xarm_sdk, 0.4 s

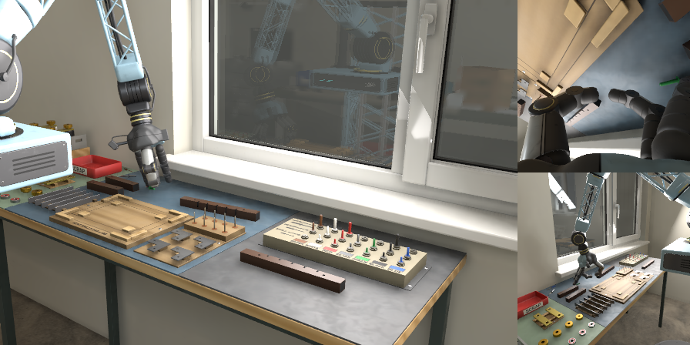R 606 94 47, -8 -33 -94, 75 60 -28, 15, tips 0 -20 158, 30 125 157, 0 18 160, -30 125 157. Camera -449 -945 509, 80 53 -27, 55 -83 2
arm.set_servo_cartesian([605.8, 94.3, 47.2, -163.7, 11.6, 132.2])
arm.set_gripper_position(83)
arm.move_thumb(0.0, -20.2, 158.0)
arm.move_index(30.3, 124.7, 157.0)
arm.move_middle(0.0, 17.9, 160.3)
arm.move_ring(-30.3, 124.8, 156.9)

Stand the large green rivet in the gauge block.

arm.set_servo_cartesian([588.3, 48.9, 46.2, -163.2, 11.7, 132.2])
arm.move_thumb(0.0, -20.1, 158.0)
arm.move_index(30.3, 126.5, 155.2)
arm.move_middle(0.0, 18.4, 160.2)
arm.move_ring(-30.3, 124.9, 157.0)
